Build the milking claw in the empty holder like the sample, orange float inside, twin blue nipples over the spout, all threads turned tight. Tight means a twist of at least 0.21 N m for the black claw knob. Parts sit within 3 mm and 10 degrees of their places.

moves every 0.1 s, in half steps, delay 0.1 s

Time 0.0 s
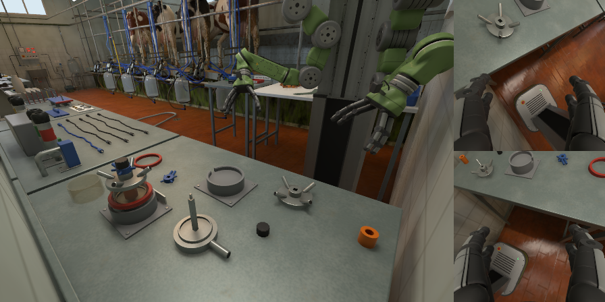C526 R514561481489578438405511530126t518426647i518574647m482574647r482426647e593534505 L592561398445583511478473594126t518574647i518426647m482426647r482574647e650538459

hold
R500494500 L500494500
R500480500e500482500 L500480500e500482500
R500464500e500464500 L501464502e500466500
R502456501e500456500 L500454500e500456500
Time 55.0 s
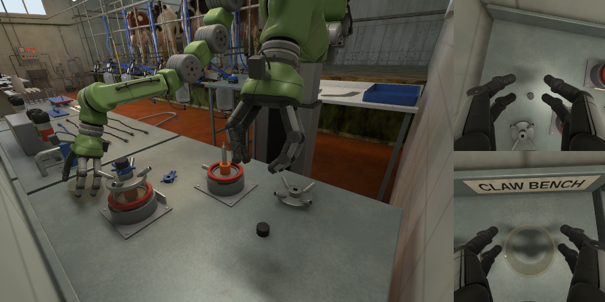C526 R389584377470589465424500565103t518441647i518559646m482558647r482443646e461515455 L511542327479591465415500552046t519531647i518470647m482469646r482531647e564500413

Rm500483501r500515502
Rm500483500r500517500
Rm500483499r500517499
Rr500517499
Rm500483499
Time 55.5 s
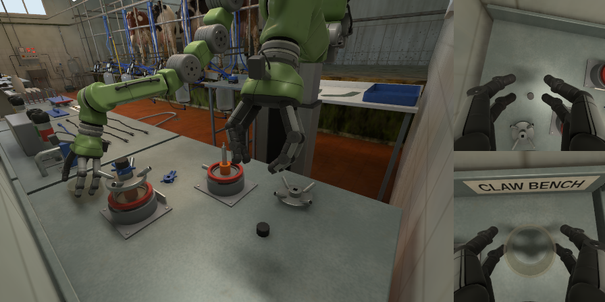C526 R389584377470589465424500565103t518440647i518559646m482548647r482452647e461515455 L511542327479591465415500552046t519531647i518470647m482469646r482531647e564500413

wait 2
R502478501
R501456502
R501428502
R502412501e501494502
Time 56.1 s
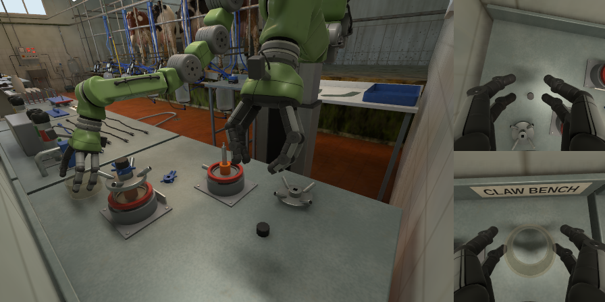C526 R389576377470589465424500565103t518440647i518559646m482548647r482452647e462515456 L511542327479591465415500552046t519531647i518470647m482469646r482531647e564500413

R502398501e498488499
R501398502e494480493
R500398500e489474491
R500408500
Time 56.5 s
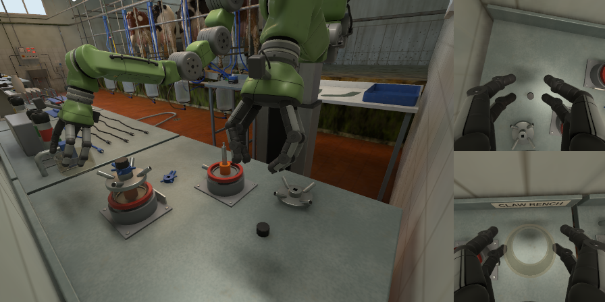C526 R390556377469588465424500565103t518440647i518559646m482548647r482452647e461512455 L511542327479591465415500552046t519531647i518470647m482469646r482531647e564500413

R500422500
R500444500
R502470501
R502488501
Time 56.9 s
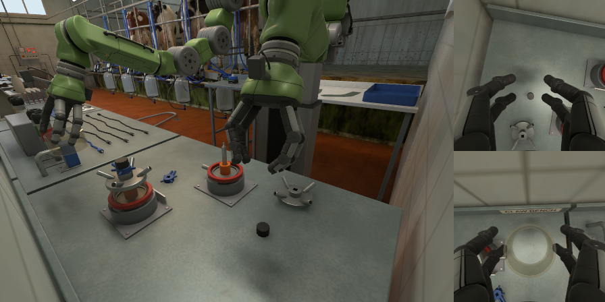C526 R389544377470589465424500565103t518440647i518559646m482548647r482452647e460508454 L511542327479591465415500552046t519531647i518470647m482469646r482531647e564500413

hold
hold
hold
B493505500
B480514500
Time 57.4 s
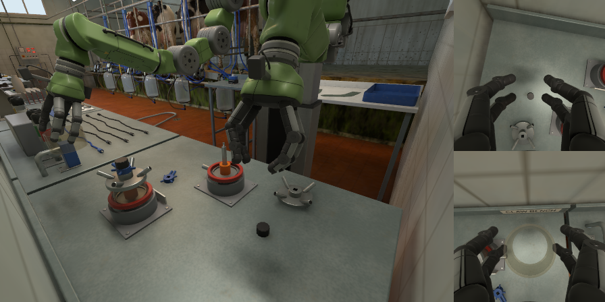C526 R389544377470589465424500565103t518440647i518559646m482548647r482452647e461508454 L511542327479591465415500552046t519531647i518470647m482469646r482531647e565500413

B467524500
B459530500
B456531501
B459528501
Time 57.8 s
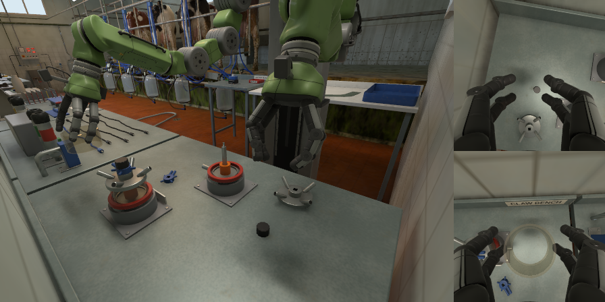C526 R406544381470589465424500565103t518440647i518559646m482548647r482452647e480509459 L527542331479591465415500552046t519531647i518470647m482469646r482531647e584500419

B468522500
B482513500
hold
hold
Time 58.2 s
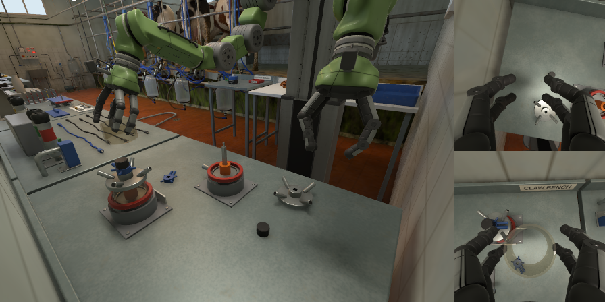C526 R422542385469588465424499565103t518440647i518559646m482548647r482452647e490508461 L544541335478591465415499552046t519531647i518470647m482469646r482531647e594500421

hold
hold
hold
hold
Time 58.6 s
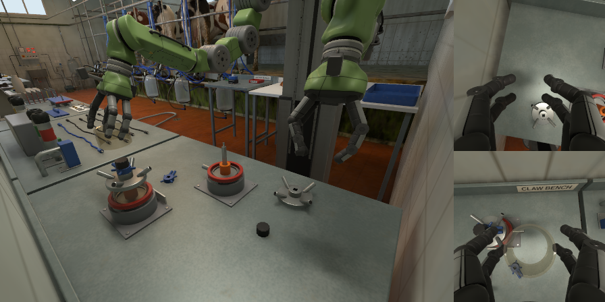C526 R418545384470589465424500565103t518440647i518559646m482548647r482452647e490508461 L539542333479591465415500552046t519531647i518470647m482469646r482531647e594500421

hold
hold
hold
hold
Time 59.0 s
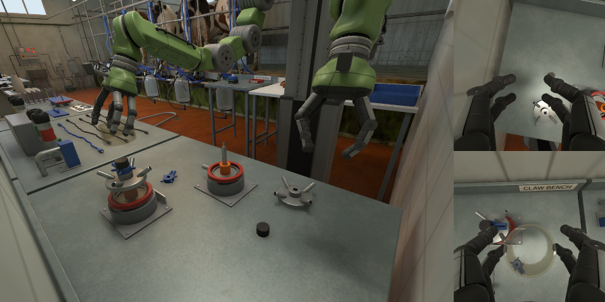C526 R420544384470589465424500565103t518440647i518559646m482548647r482452647e490508461 L542542334478591465415500552046t519531647i518470647m482469646r482531647e594500421

R519496495500496500500
R549488488500492500500
R578480480500490500500
R593478476500488500500
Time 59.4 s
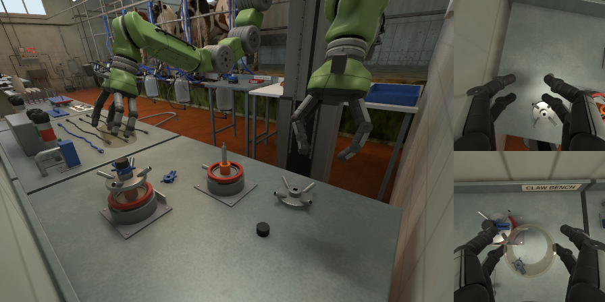C526 R425543382471589464422500562103t518440647i518559646m482548647r482452647e494510461 L541542334479591465415500552046t519531647i518470647m482469646r482531647e594500421

R601480476500484500500
R602482478500484500500
R603482483500484500500
R605482489499486498500
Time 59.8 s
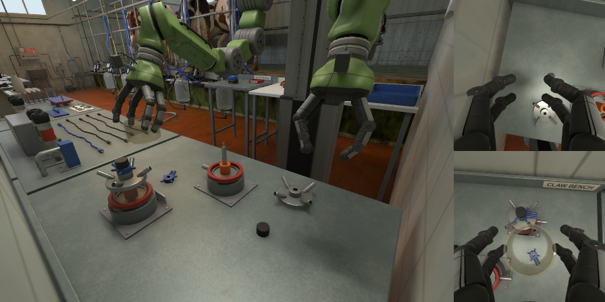C526 R446539377474588461416500554103t518440647i518559646m482548647r482452647e503512462 L541542334479591465415500552046t519531647i518470647m482469646r482531647e594500421

R607482497501486498500
R607482503501486498500
R607486511499486498500
R604496516500486500500e541520528
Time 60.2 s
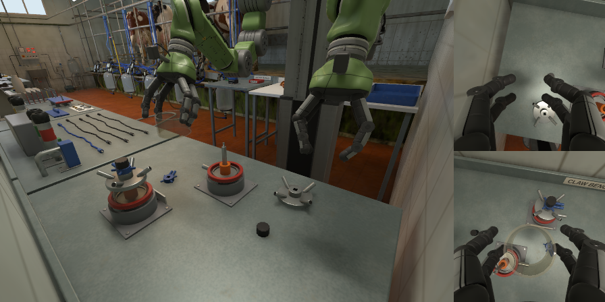C526 R468535376479588458411500545103t518440647i518559646m482548647r482452647e513515466 L541542334479591465415500552046t519531647i518470647m482469646r482531647e594500421

R599518518502488499500e540528530
R588544517501490498500
R568572514501492498500
R549590511499494498500
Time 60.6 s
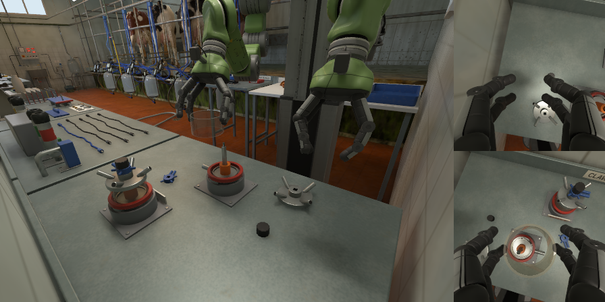C526 R488541380482588457408500538103t518440647i518559646m482548647r482452647e521521474 L541542334479591465415500552046t519531647i518470647m482469646r482531647e594501420

R529598508500496500500
R516594506
R507580504500498500500
R503558503
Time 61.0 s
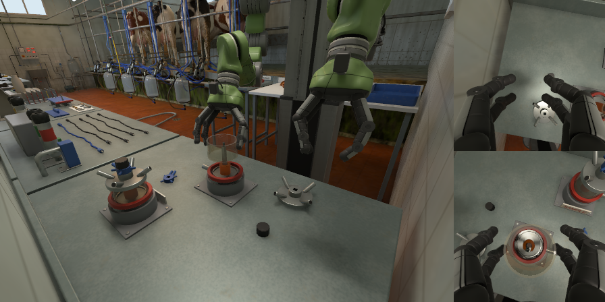C526 R494561381483589457407500536103t518440647i518559646m482548647r482452647e524527480 L541542334479591465415500552046t519531647i518470647m482469646r482531647e594501420

R501530504
hold
hold
hold
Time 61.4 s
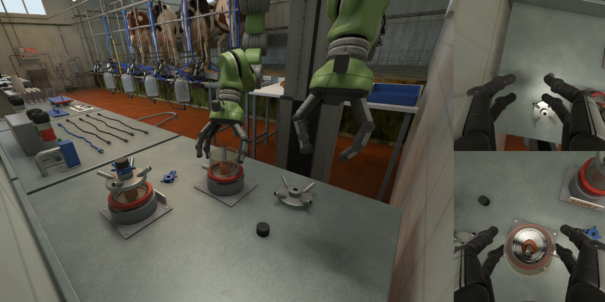C526 R494567381484589457407500535103t518440647i518559646m482548647r482452647e524528481 L541542334479591465415500552046t519531647i518470647m482469646r482531647e594501421

hold
hold
R501502502499500498500
R503506503
R503508503
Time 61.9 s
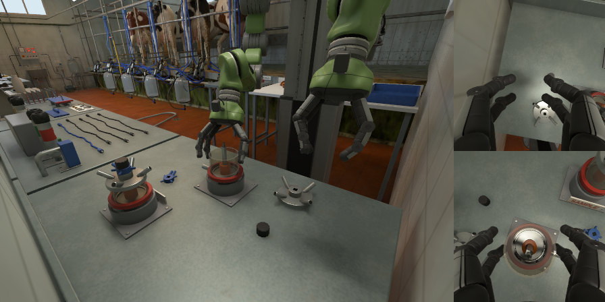C526 R494568381484589457407501536103t518440647i518559646m482548647r482452647e524528481 L541542334479591465415500552046t519531647i518470647m482469646r482531647e594501420

R503508503
R501508502
R501508502
R501508502
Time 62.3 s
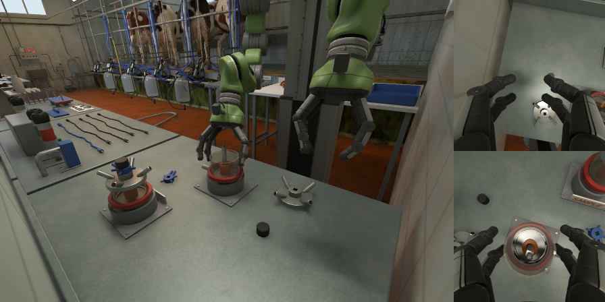C526 R494570381484589457407501536103t518440647i518559646m482548647r482452647e524529482 L541542334479591465415500552046t519531647i518470647m482469646r482531647e594501421

R501510502
R501510502
R501508502
hold
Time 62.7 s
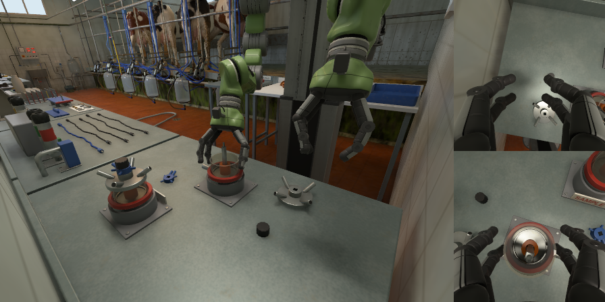C526 R494572381484589457407501535103t518440647i518559646m482548647r482452647e524529482 L541542334479591465415500552046t519531647i518470647m482469646r482531647e594501420

R501498502
hold
hold
hold
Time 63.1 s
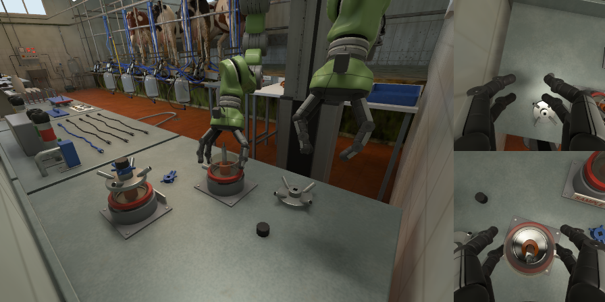C526 R494572381484589457407501535103t518440647i518559646m482548647r482452647e524529482 L541542334479591465415500552046t519531647i518470647m482469646r482531647e594501420

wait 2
R501500504m500508500r500493500
Rm500513499r500487499
Rm500516498r500484498
R501498502
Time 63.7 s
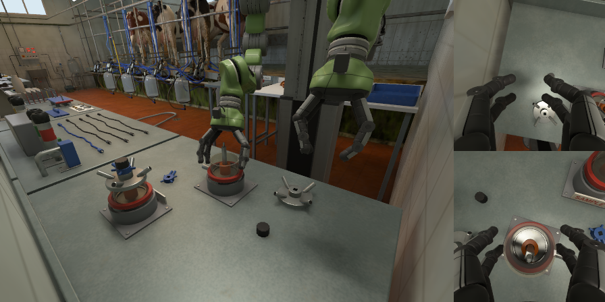C526 R494572381484589457407501535103t518440647i518559646m482559647r482442647e524529482 L541542334479591465415500552046t519531647i518470647m482469646r482531647e594501420

Rm500503500r500496500
Rm500498501r500501501
hold
Rr500502500
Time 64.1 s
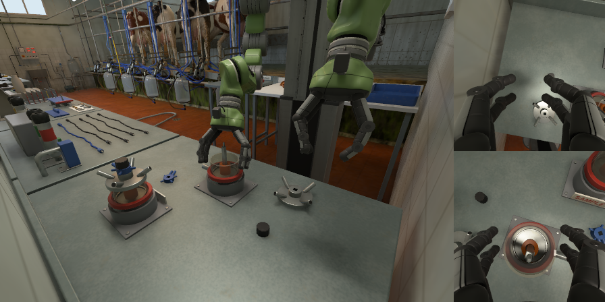C526 R494572381484589457407501535103t518440647i518559646m482561647r482439647e524529482 L541542334479591465415500552046t519531647i518470647m482469646r482531647e594501420

Rm500499500
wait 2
R503478512 L500514521498498501500
R505456524e501496504 L499532540e513534532
R500432535500502500500e502490516 L499552563496496501500
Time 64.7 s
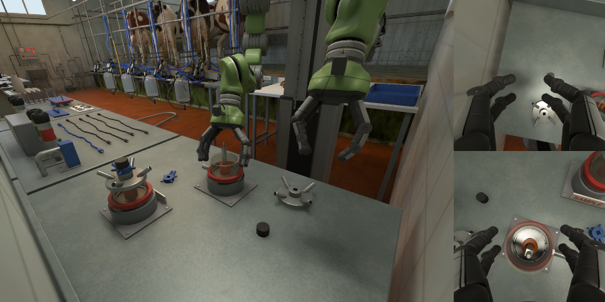C526 R495568383484589457406501535103t518440647i518559646m482561647r482439647e524529483 L541545337479591464414500551046t519531647i518470647m482469646r482531647e595504424

R485418544500506500500 L499564577497494503500
R459420540501510498500 L499572584497494503500
R433436533503514497500 L498578582497494503500
R409454525503518497500 L497580578494496502500
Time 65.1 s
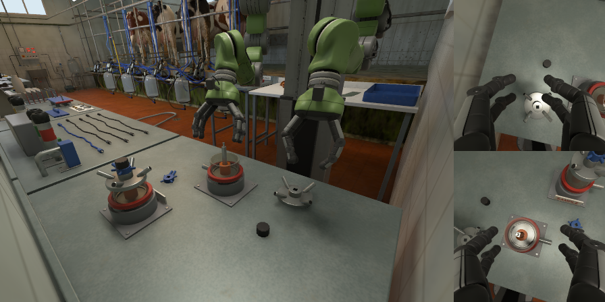C526 R487552391483589458409502541103t518440647i518559646m482561647r482439647e523525484 L541560354479590461412500547046t519531647i518470647m482469646r482531647e603510437

R400472522504520499500 L497578569496496501500
R400480530504522499500 L498566552499496502500
R406478543504522499500 L499550534499498502500
R414478555504522501500 L500528516
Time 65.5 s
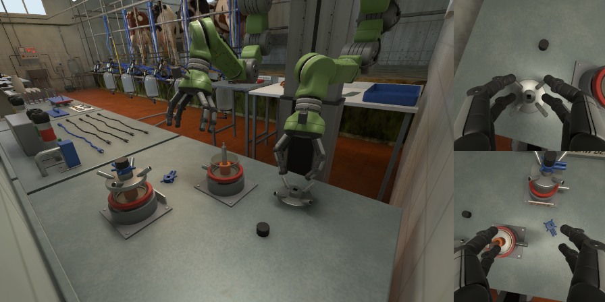C526 R466547397478591463416502555103t518440647i518559646m482561647r482439647e516521481 L540574364479588458411500545046t519531647i518470647m482469646r482531647e610513443

R417478561502520501500
R423480567502520501500e477498506
R429480566502520501500
R445486555502518501500
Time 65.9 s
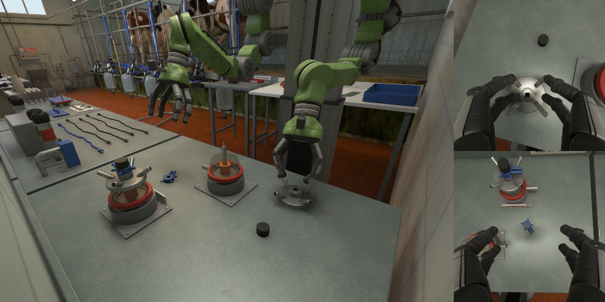C526 R449543410473591468425501566103t518440647i518559646m482561647r482439647e512520482 L540575365479588458411500545046t519531647i518470647m482469646r482531647e610514443

R462488542502512499500
R482494524
R496496509501502502500
hold
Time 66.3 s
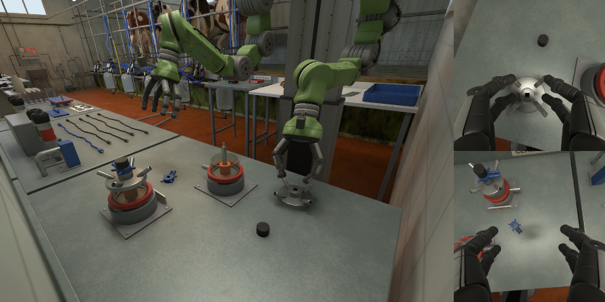C526 R444542416472591470429501570103t518440647i518559646m482561647r482439647e510519483 L540575365479588458411500545046t519531647i518470647m482469646r482531647e610514443

hold
hold
hold
Re503488503 L505520503500498500500e500492500
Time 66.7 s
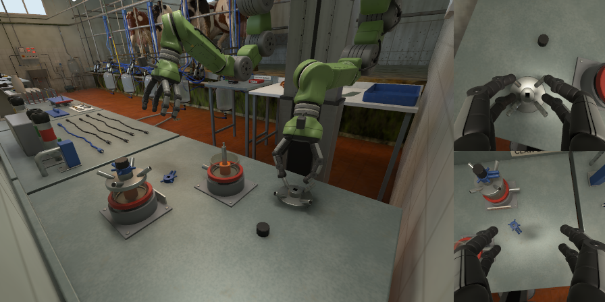C526 R444542416471591471429500570103t518440647i518559646m482561647r482439647e510520483 L540575365479588458411500545046t519531647i518470647m482469646r482531647e610514443

L509540504
L507548502
L504544501
L501524502498500501500
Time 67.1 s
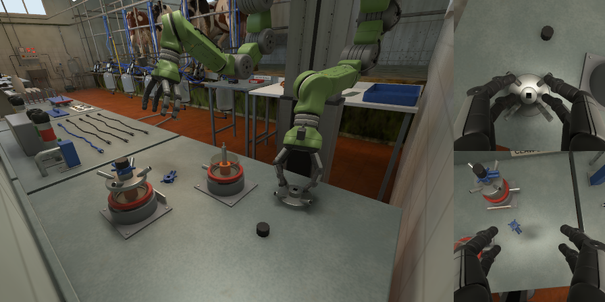C526 R444542416471591471429500570103t518440647i518559646m482561647r482439647e511518484 L541584365479588458410500544046t519531647i518470647m482469646r482531647e610515443

L502510501
hold
L501498502
Lm500510501r500491500
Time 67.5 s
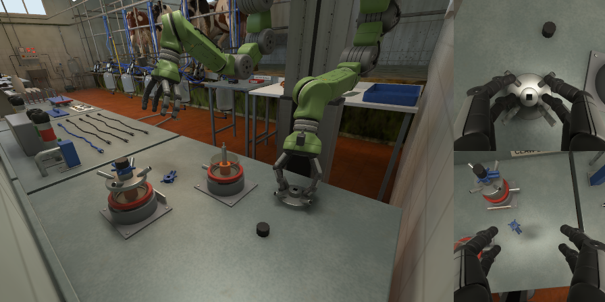C526 R444542416471591471429500570103t518440647i518559646m482561647r482439647e511518484 L541585365479588458410500544046t519531647i518470647m482469646r482531647e610515443

Lm500512500r500487499
Lm500516496r500484496
Lm500516495r500484495
Lm500516495r500484495
Lm500516495r500484495
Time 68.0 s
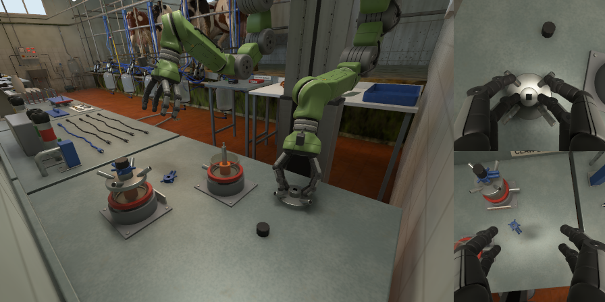C526 R444542416471591471429500570103t518440647i518559646m482561647r482439647e511518484 L541585365479588458410500544046t519531647i518470647m482477646r482522646e610515443

L502498501
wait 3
L501474502
L499446502
L495416504e502484501
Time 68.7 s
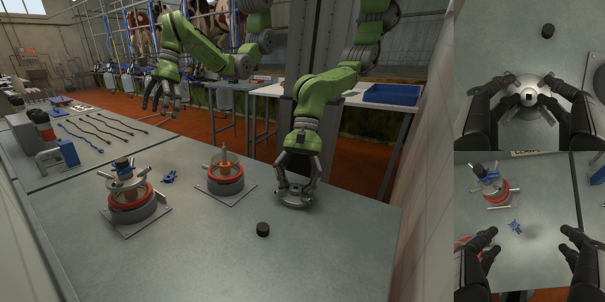C526 R444542416471591471429500570103t518440647i518559646m482561647r482439647e511518484 L541580365479588457410500544046t519531647i518470647m482477646r482522646e610514444

L489400511500502500500e502490499
Re499500498 L476394517500504500500e496498493
Re499498498 L466398526502506499500e487502485
Re500496500 L450408535502510499500e478502479
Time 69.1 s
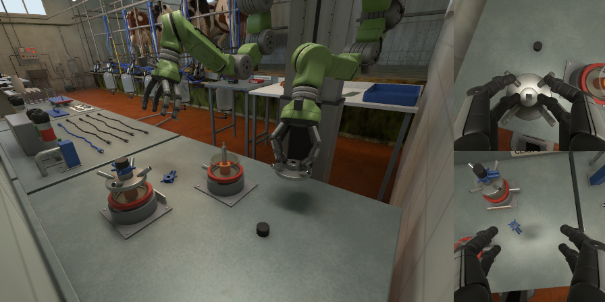C526 R444542416471591471429500570103t518440647i518559646m482561647r482439647e511518484 L536560369478588458412500547046t519531647i518470647m482477646r482522646e610513443

L435420543500514500500e470492475
R501500502e501494502 L425436550500516500500e461498473
L418450556500516500500e455500473
L417462559502516499500
